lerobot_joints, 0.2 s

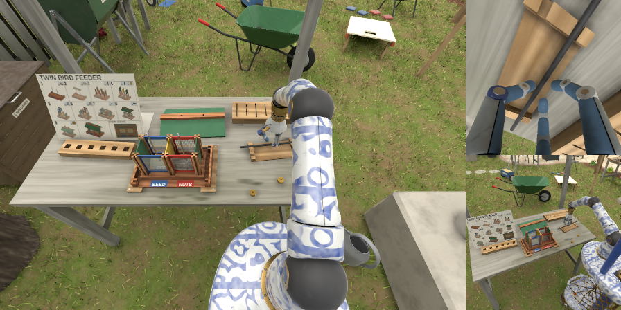R joints 4 61 2 70 -2 50 -9, 642 -32 841, 0 0 -100, 99 12 0, 30, tips 0 -23 146, 20 11 147, -20 11 146. Torso joints 579. Base. Head 0 54. Camera 13 151 1594, 59 0 -81, 0 -100 0
{"j1.pos": 4.0, "j2.pos": 60.5, "j3.pos": 1.6, "j4.pos": 69.7, "j5.pos": -1.7, "j6.pos": 49.5, "j7.pos": -9.0, "grip.pos": 21, "thumb_x.pos": 0.0, "thumb_y.pos": -23.1, "thumb_z.pos": 146.4, "index_x.pos": 19.9, "index_y.pos": 11.4, "index_z.pos": 146.7, "middle_x.pos": -20.2, "middle_y.pos": 11.4, "middle_z.pos": 146.3, "t1.pos": 578.8, "forward.pos": 0.0, "left.pos": 0.0, "turn_left.pos": 0.0, "pan.pos": 0.0, "tilt.pos": 54.0}

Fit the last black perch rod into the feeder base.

{"j1.pos": 4.0, "j2.pos": 61.7, "j3.pos": 1.5, "j4.pos": 69.8, "j5.pos": -1.7, "j6.pos": 48.2, "j7.pos": -8.9, "grip.pos": 22, "thumb_x.pos": 0.0, "thumb_y.pos": -23.4, "thumb_z.pos": 146.4, "index_x.pos": 20.4, "index_y.pos": 12.0, "index_z.pos": 146.7, "middle_x.pos": -20.3, "middle_y.pos": 11.4, "middle_z.pos": 146.2, "t1.pos": 578.9, "forward.pos": 0.3, "left.pos": 0.1, "turn_left.pos": 0.0, "pan.pos": 0.1, "tilt.pos": 54.0}
